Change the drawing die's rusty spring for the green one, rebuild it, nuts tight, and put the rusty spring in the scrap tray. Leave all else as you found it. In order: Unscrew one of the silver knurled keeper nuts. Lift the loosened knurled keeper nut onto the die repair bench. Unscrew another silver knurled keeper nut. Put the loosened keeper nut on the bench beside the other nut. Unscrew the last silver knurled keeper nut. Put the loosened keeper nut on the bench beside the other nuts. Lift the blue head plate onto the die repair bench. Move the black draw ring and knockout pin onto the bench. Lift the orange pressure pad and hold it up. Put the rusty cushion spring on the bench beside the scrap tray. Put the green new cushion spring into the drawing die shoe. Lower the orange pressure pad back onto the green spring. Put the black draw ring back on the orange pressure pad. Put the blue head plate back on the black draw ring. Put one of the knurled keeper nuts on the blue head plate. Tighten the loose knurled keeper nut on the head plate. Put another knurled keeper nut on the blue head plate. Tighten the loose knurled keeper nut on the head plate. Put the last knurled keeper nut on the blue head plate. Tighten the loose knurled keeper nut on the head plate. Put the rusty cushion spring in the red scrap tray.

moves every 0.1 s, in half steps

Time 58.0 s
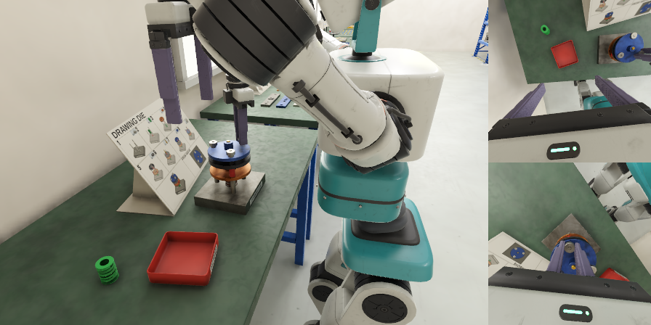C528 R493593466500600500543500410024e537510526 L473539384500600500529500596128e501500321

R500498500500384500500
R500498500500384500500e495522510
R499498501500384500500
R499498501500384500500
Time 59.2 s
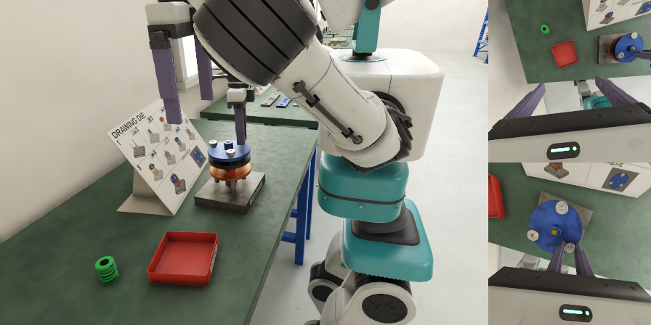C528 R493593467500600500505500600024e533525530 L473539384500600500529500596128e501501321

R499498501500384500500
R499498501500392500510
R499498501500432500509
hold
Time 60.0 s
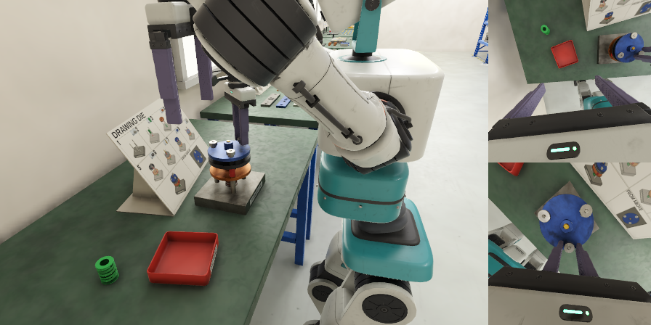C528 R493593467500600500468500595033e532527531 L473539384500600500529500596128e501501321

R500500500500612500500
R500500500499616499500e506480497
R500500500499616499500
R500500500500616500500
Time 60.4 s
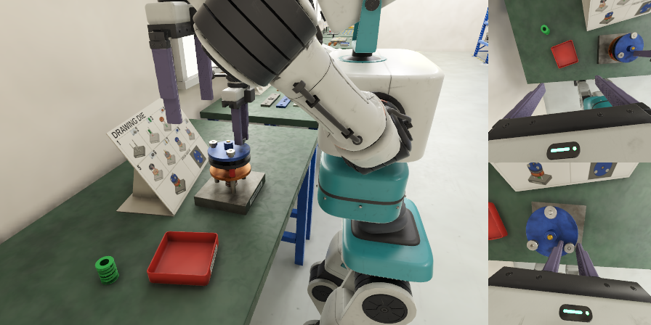C528 R493593467500600500552500585033e533524530 L473539384500600500529500596128e501501321

R500500500500616500500e504480496
R500500500500616500500
R500500500500616500500
R501500499500616500500e507476493
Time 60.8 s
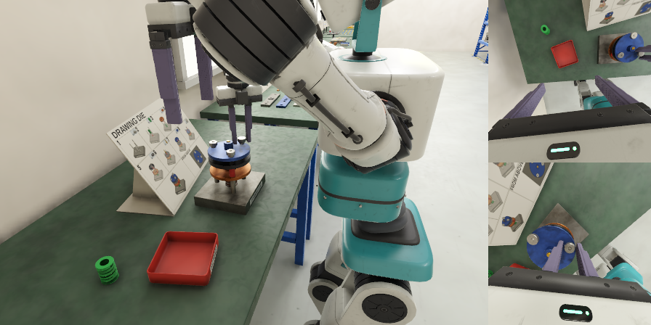C528 R493593467500600500599500514033e534520529 L473539384500600500529500596128e501500321

R500500500500616500500
R500498500500616500500
R500500500500616500500e507474490
R499500499500616500500
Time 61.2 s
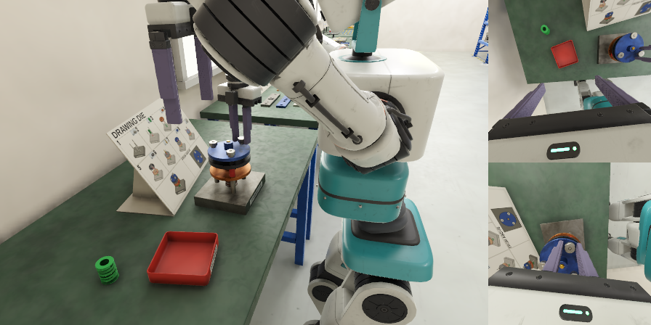C528 R493593467500600500574500432033e536514527 L473539384500600500529500596128e501501321

R500500500500616500500
R500500500500616500500
R500500500500614500500e509470486
R500500500501614501500
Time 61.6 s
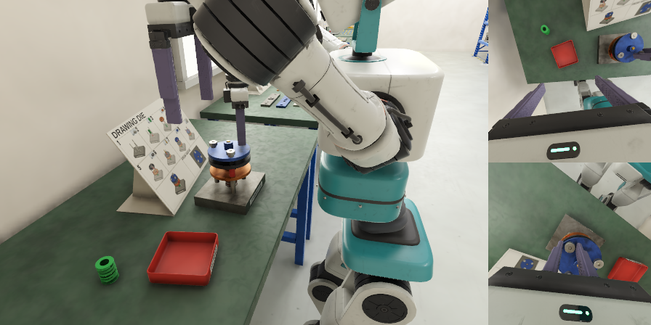C528 R493593467500600500506500400033e537509525 L473539384500600500529500596128e501501321

R500498500501616501500
R500500500500616500500
R500500500500616500500e509466478
R500500500500616500500
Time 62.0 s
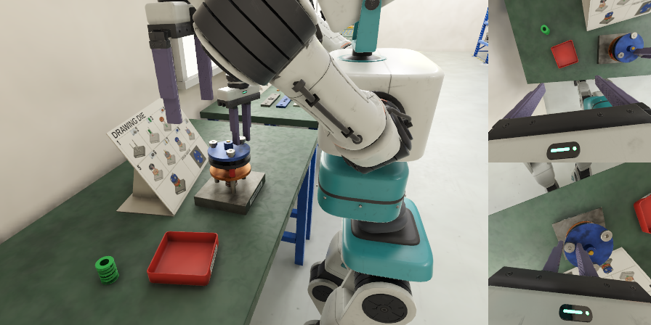C528 R493593467500600500420500440033e539502521 L473539384500600500529500596128e501500321

R500498500500616500500
R500500500500608500467
R500500500500568500500
R500500500500524500500
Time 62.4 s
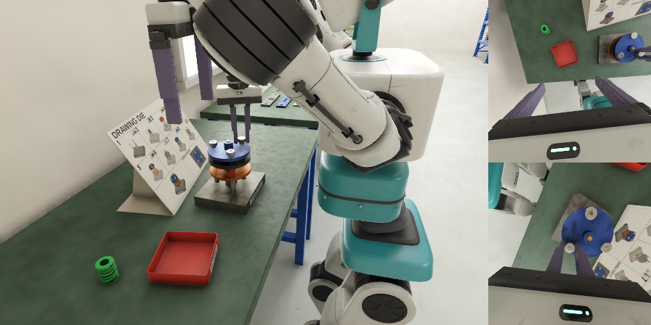C528 R493593467500600500400500500025e541496516 L473539384500600500529500596128e501500321

R499500501500504500500
hold
hold
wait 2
R500500500500450500500e497510508
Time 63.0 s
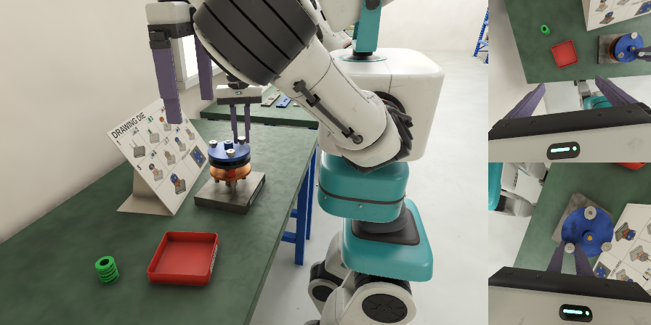C528 R493593467500600500400500500024e541496516 L473539384500600500529500596128e501500321

R500498500500402500500
R500498500500386500500
R500498500500384500500
R500498500500384500500
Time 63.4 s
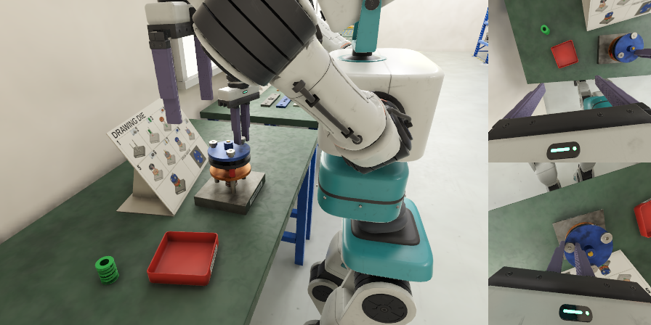C528 R493593467500600500431500428024e539503521 L473539384500600500529500596128e501500321

R500498500500384500500e492528518
R500498500500384500500
R500498500500384500500
R500498500500384500500e494526514
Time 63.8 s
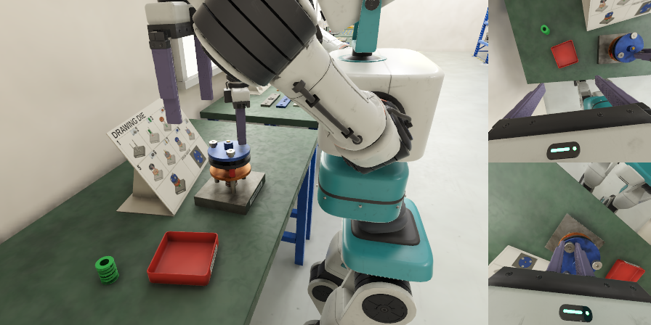C528 R493593467500600500522500402024e537509525 L473539384500600500529500596128e501500321

R500498500500384500500
R500498500500384500500
R500498500500384500500e495522510
R499498501500384500500
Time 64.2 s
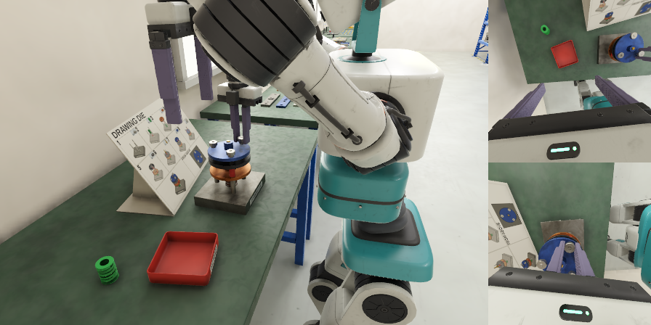C528 R493593466500600500589500455024e536515527 L473539384500600500529500596128e501501321

R499498501500384500500
R499498501500384500500e494522508
R499498501500384500500
R499498501500384500500e497516506
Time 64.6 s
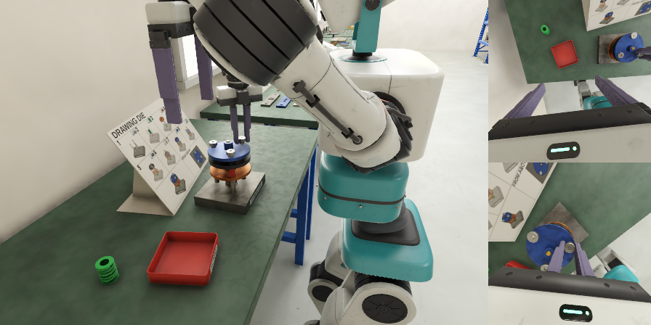C528 R493593466500600500595500530024e534520529 L473539384500600500529500596128e501501321

R499498501500384500500
R499498501500384500500
R499498501500384500500e496516504
R499498501500384500500
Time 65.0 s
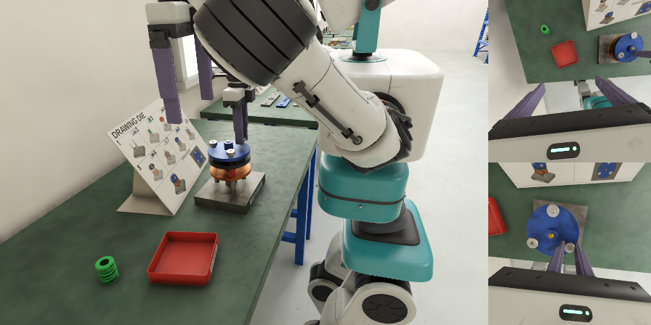C528 R493593467500600500527500596024e533524530 L473539384500600500529500596128e501501321

R499498501500384500500
R499498501500384500500e497514503
R499498501500392500510
R499498501500432500509
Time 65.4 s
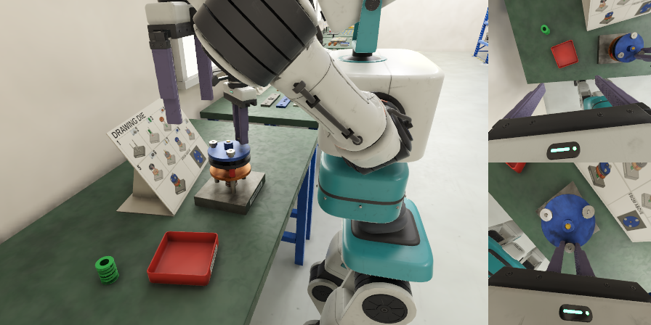C528 R493593467500600500449500586025e532528531 L473539384500600500529500596128e501501321

hold
hold
R501502499500508500500
R501502499500548500500
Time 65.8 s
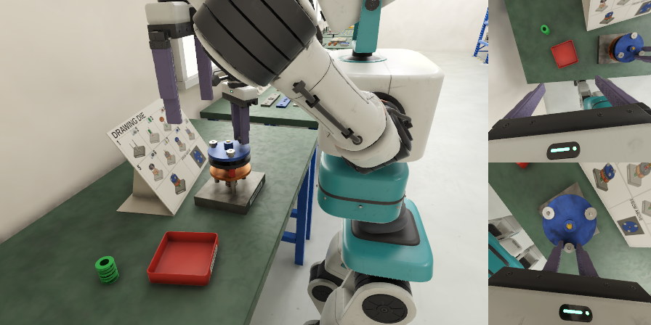C528 R493593467500600500452500588033e532528531 L473539384500600500529500596128e501501321

R500500500500592500500e504484499
R500500500500612500500
R501500499500616500500
R501500499500616500500e506480497
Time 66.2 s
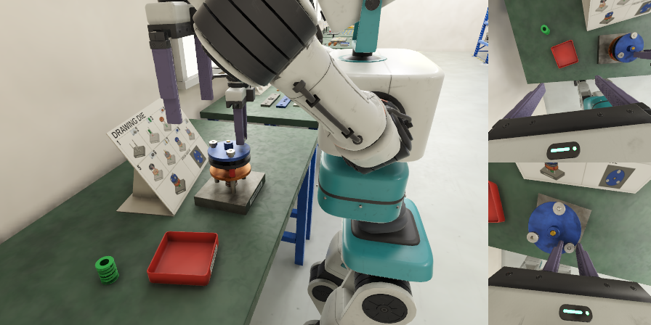C528 R493593467500600500533500595033e533525530 L473539384500600500529500596128e501501321

R500500500500616500500
R500500500500616500500e507476496
R500500500499616501500
R500498500499616501500
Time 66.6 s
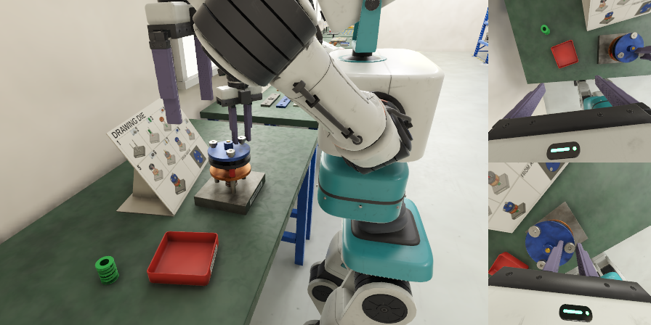C528 R493593467499600500594500535033e534520529 L473539384500600500529500596128e501501321

R500500500499616499500e506480495
R500500500499616499500
R499500499500616500500
R500500500500616500500e507474490
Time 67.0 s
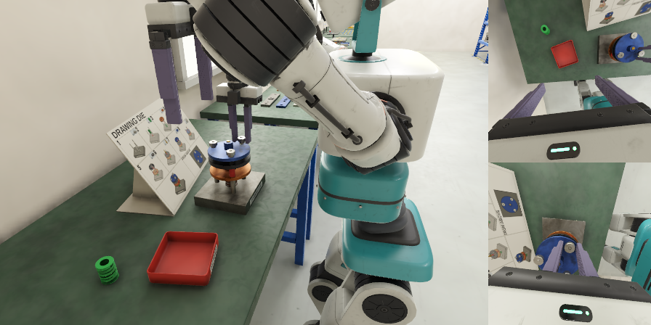C528 R493593467500600500592500460033e535516528 L473539384500600500529500596128e501501321

R500500500500616500500
R500498500500614500500
R500500500500614500500
R500500500500616500500e509470486
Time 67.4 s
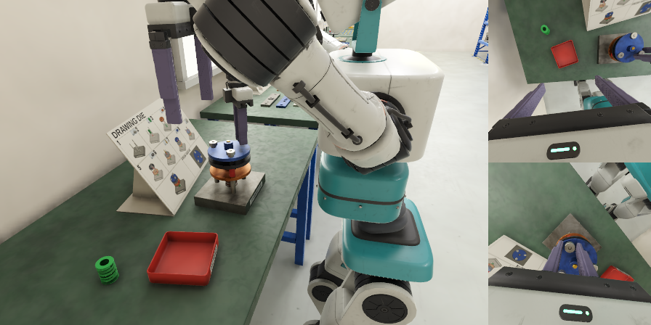C528 R493593467500600500517500401033e537511526 L473539384500600500529500596128e501501321

R500500500500616500500
R500498500500616500500
R500500500500616500500e509468480
R500500500500616500500
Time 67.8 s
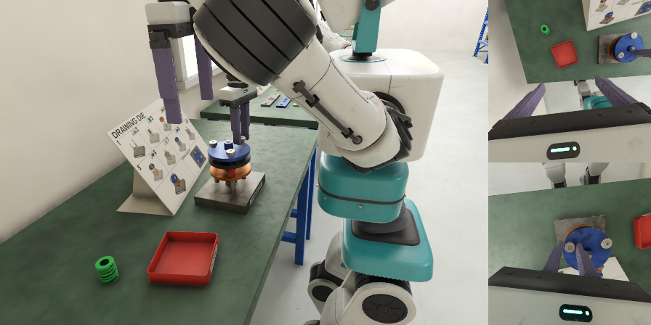C528 R493593467500600500435500424033e539504522 L473539384500600500529500596128e501501321

R501500499501616499500
R500500500501616499500
R499500501500606500467
R500500500500568500500
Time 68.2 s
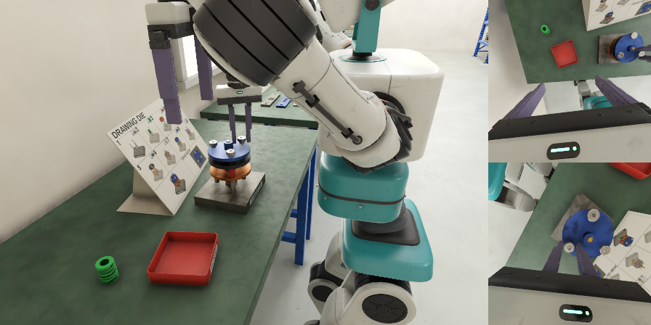C528 R493593467500600500400500495033e541497517 L473539384500600500529500596128e501501321

R501500499500526500500
R500500500
hold
hold
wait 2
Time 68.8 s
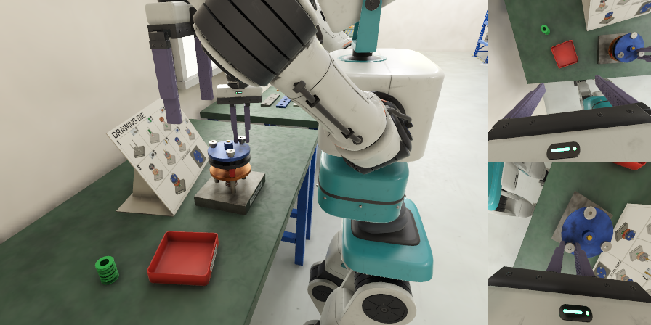C528 R493593466500600500400500500025e541497517 L473539384500600500529500596128e501501321

R499500501500450500500e497508508
R499500501500402500500
R499500501500386500500
R499500501500384500500
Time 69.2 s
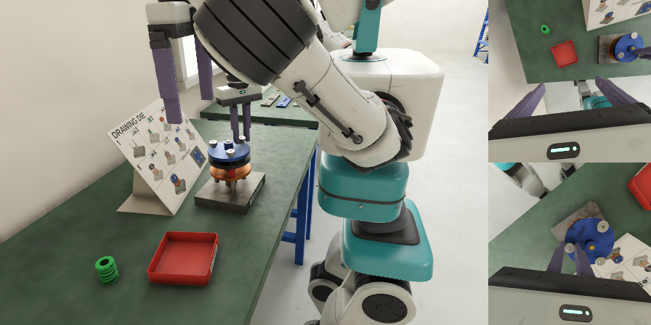C528 R493593466500600500416500445025e540501520 L473539384500600500529500596128e501500321

R499500501500384500500
R499500501500384500500e494528520
R499500501500384500500
R499500501500384500500
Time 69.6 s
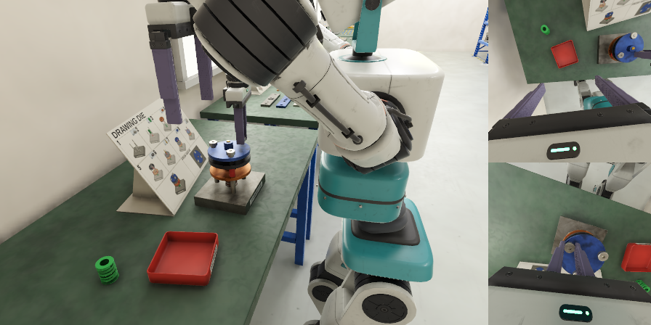C528 R493593467500600500489500401025e537508524 L473539384500600500529500596128e501501321

R499500501500384500500
R499500501500384500500e494524511
R499500501500384500500
R499500501500384500500
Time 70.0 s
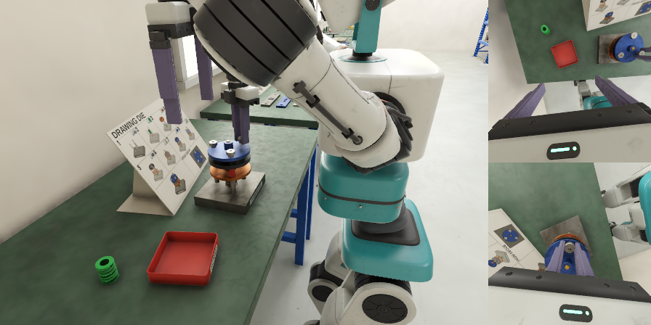C528 R493593467500600500570500428024e536514527 L473539384500600500529500596128e501501321

R499500501500384500500e495522510
R500500500500384500500
R500500500500384500500
R500500500500384500500e496520507
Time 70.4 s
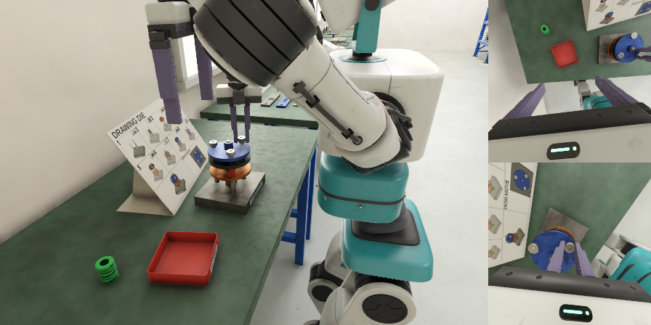C528 R493593467500600500600500508024e534519529 L473539384500600500529500596128e501501321

R500500500500384500500
R500500500500384500500
R500500500500384500500e496516504
R500500500500384500500
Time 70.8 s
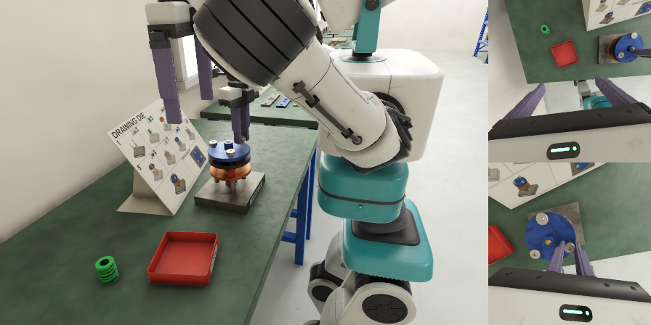C528 R493592467500600500557500582024e533523530 L473539384500600500529500596128e501501321

R500500500500384500500
R500500500500384500500e496516501
R500500500500384500500
R500498500500392500500
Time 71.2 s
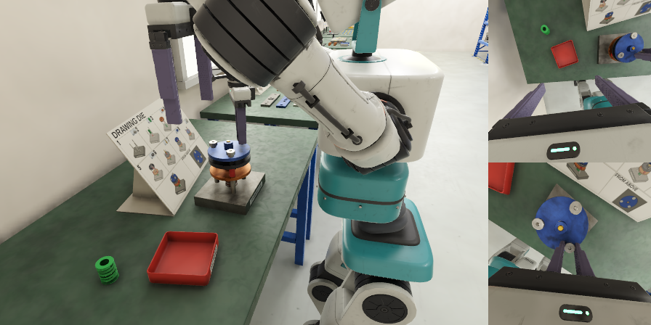C528 R493592467500600500484500599024e532527531 L473539384500600500529500596128e501501321

R500494500500432500500
R500492500
R500494500500496500500
hold
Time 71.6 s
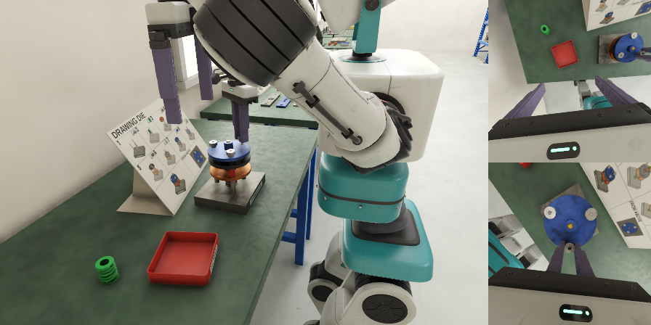C528 R493591467500600500445500584024e532529531 L473539384500600500529500596128e501501321

hold
R500482500
R500464500
R501458504e507472496
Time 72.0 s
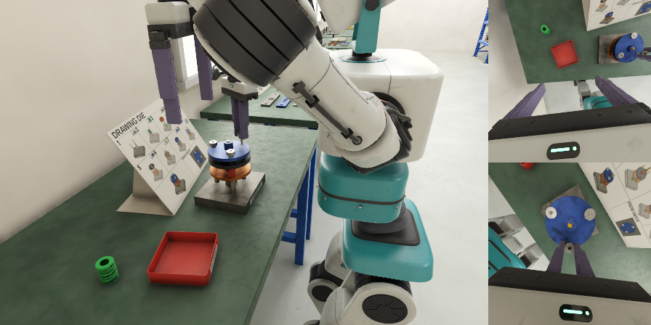C528 R493587467500600499445501584024e532527531 L473539384500600500529500596128e501501321

R504460513501502501500e513474502
R512466536500514500500
R521476563500528500500
R527484584501552499500
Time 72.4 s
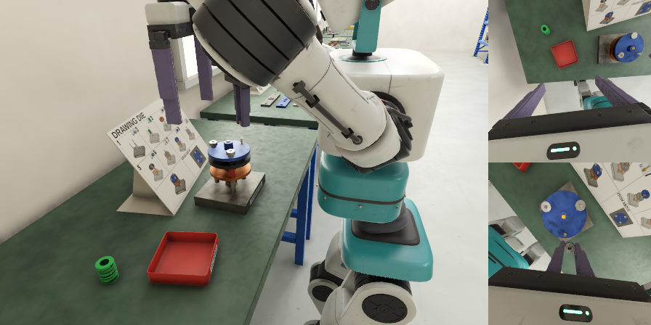C528 R495581472500600500452500588024e539524535 L473539384500600500529500596128e501500321

R530490596501574499500
R532494599500586500500e582508546
R532498599501590499500e582510541
R532506599501590499500e580518535
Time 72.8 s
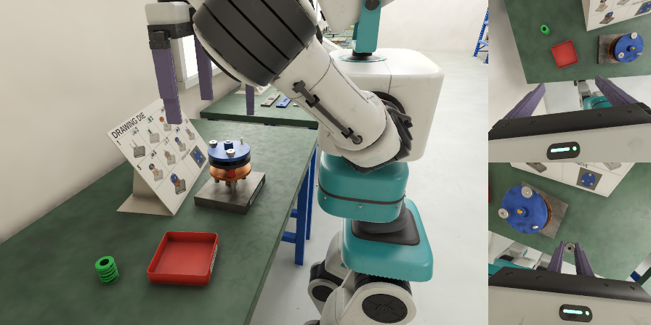C528 R502579496500600500515500599024e556526546 L473539384500600500529500596128e501501321

R531518597501590499500e578524531
R528534591501590499500e573528525
R526552583500590500500e567534519
R522570570500590500500e558538515
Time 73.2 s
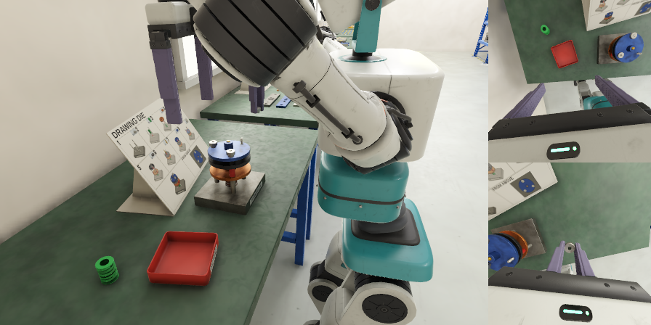C528 R508586516500600500575500566024e573533552 L473539384500600500529500596128e501501321

R518582557501590499500e546538511
R513592543501590499500e534530507
R510598531501590501500
R506600521501588501500
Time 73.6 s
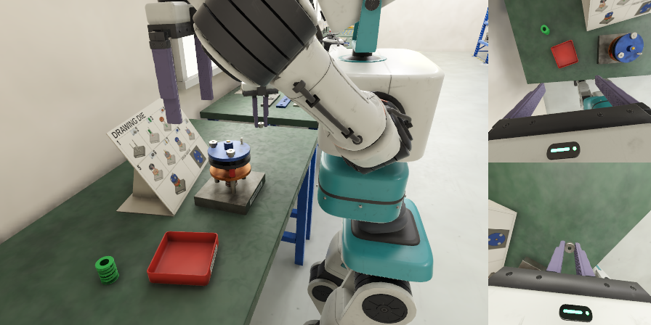C528 R511606526500600500600500504024e581540553 L473539384500600500529500596128e501501321

R505600517500584500500
R502592511500566500500
R501582504500542503500
R501562501501522501500
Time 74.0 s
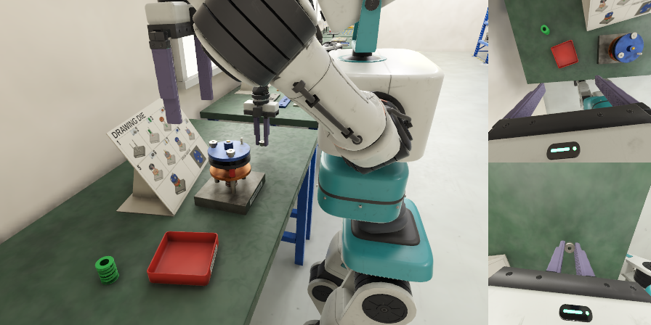C528 R512627529501600500590499456024e581545554 L473539384500600500529500596128e501501321

R500540500
R499524499
R500514500
R500508500499500501500
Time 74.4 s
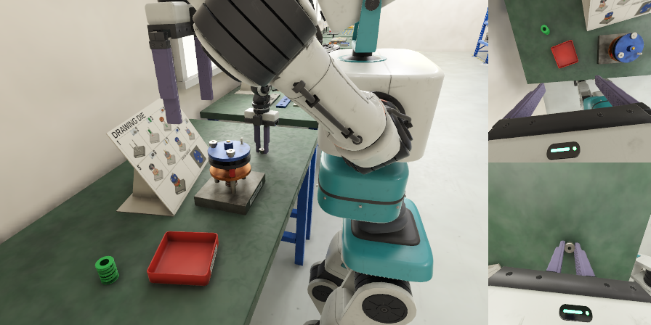C528 R512633529500600500588500452024e580547554 L473539384500600500529500596128e501501321

R500506500499500501514
R500504500500500500500
R500502500
hold
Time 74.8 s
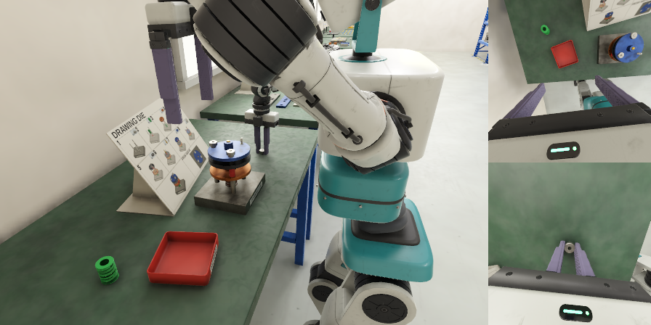C528 R512634529500600500588500452024e580547554 L473539384500600500529500596128e501501321

hold
hold
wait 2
R500482500
R500458500500502500500
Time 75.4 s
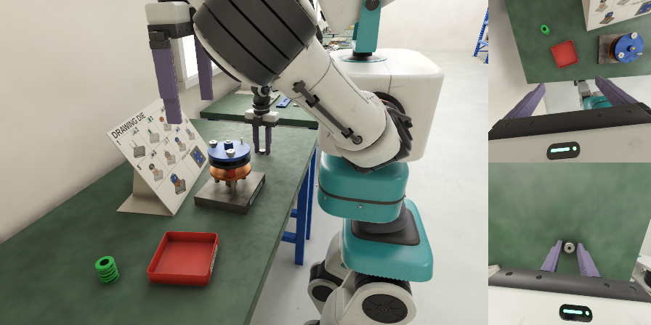C528 R512633529500600500588500452038e580547554 L473539384500600500529500596128e501501321

R499432499500510500500
R496412493500522500500e504478499
R489402483500552500500e493470498
R482402473500580500500e475470496
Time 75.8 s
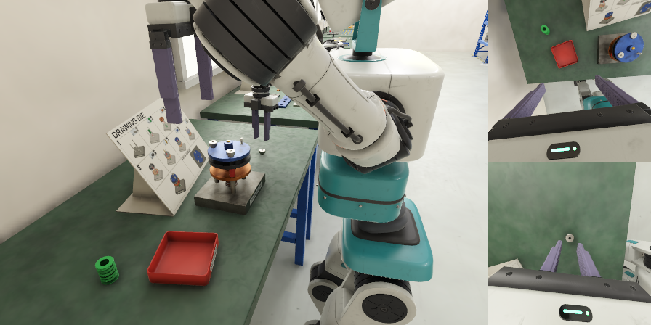C528 R511615527499600500576501435038e581542554 L474539384500600500529500596128e501500321

R474408458500596497500e456466494
R465416445499602499500e441460490
R458428435499604499500e430458484
R453440426499606499500e423454476
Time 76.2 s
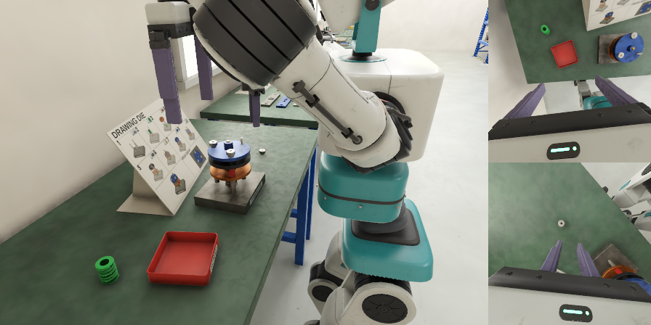C528 R505598517500600500521500402038e570534551 L473539384500600500529500596128e501500321

R447452421500606500500e419452469
R446460416500604500500e418454462
R445470412500604500500e418456454
R443478410500606500500
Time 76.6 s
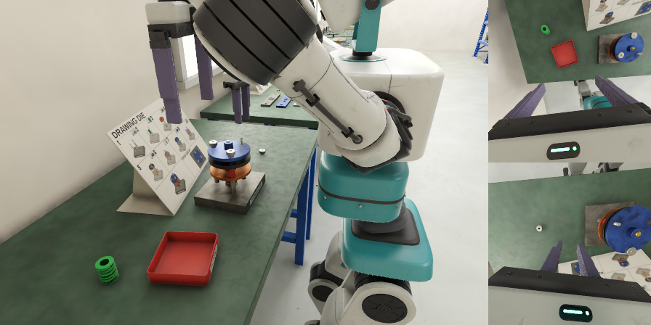C528 R492587497500600500437500422038e551523542 L473539384500600500529500596128e501500321

R441484410499606501500
R441488410499604501500
R443494410500598500500
R445498412500588500500
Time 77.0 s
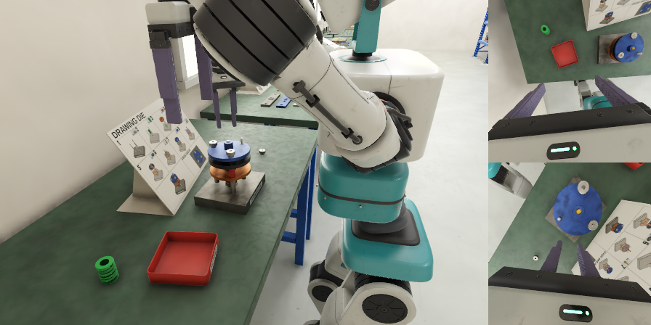C528 R480584477501600500401501489038e534516527 L473539384500600500529500596128e501501321

R451500425500560503500
R464500444500530503500e465488448
R477500464499512501500e480492467
R486500480
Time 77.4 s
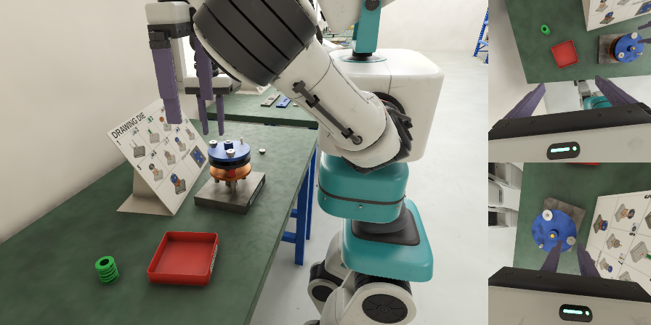C528 R471584464500600500402500519038e526514515 L473539384500600500529500596128e501501321

hold
R499500499
hold
hold
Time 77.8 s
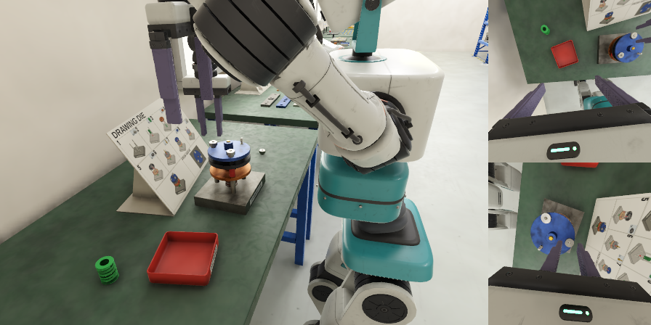C528 R471584463500600500402500519038e525514514 L473539384500600500529500596128e501501321

R500512500
R500524500
R501534501
R500536500
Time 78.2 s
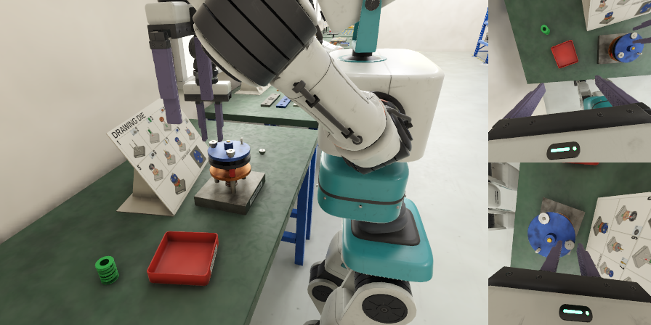C528 R471590463500600500402500519038e525516515 L473539384500600500529500596128e501501321

R500530500500502500500
R500520500500502500462
R500510500
hold
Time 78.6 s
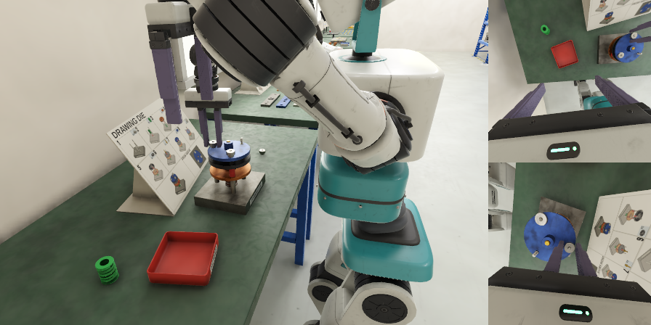C528 R471594463500600500402500520025e524518515 L473539384500600500529500596128e501501321

R500500500500498500500
hold
hold
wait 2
R499500501500452500500
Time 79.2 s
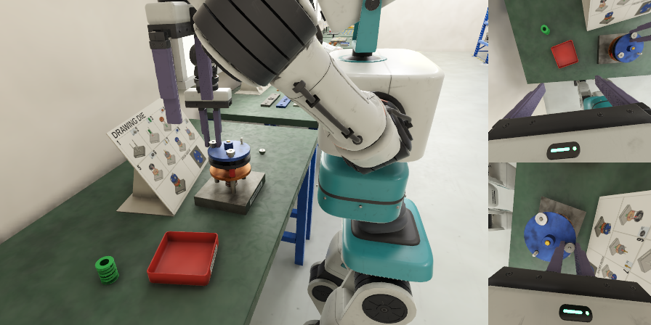C528 R471594463500600500402500519025e524518515 L473539384500600500529500596128e501501321

R499500501499402501500
R499500501499384501500
R499500501500384500500
R499500501501384501500
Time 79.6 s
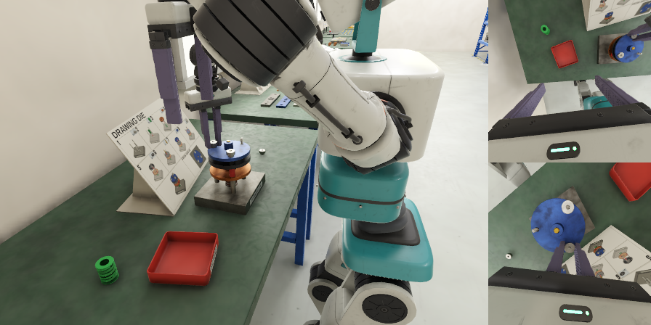C528 R471594463500600500412500452025e523522517 L473539384500600500529500596128e501501321

R499500501500384500500
R499500501500384500500e498512504
R499500501499384501500
R499500501499384501500
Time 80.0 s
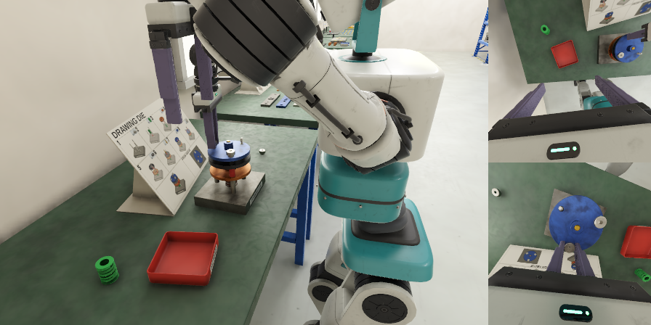C528 R471594463500600500492500400025e522526518 L473539384500600500529500596128e501501321

R499500501499384501500
R499500501499384501500
R499500501500384500500
R499500501500384500500e499508501
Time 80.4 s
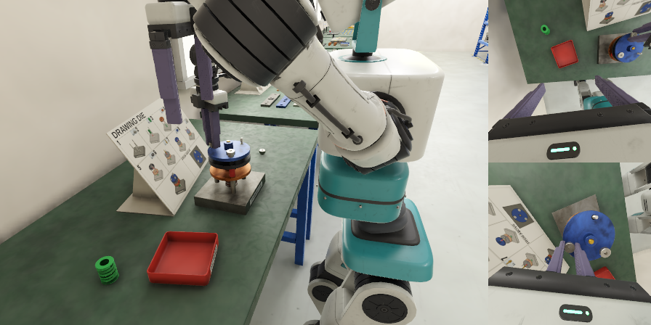C528 R471594463500600500572500430025e521529518 L473539384500600500529500596128e501501321

R499500501500384500500
R499500501500384500500
R499500501500384500500
R499500501500384500500
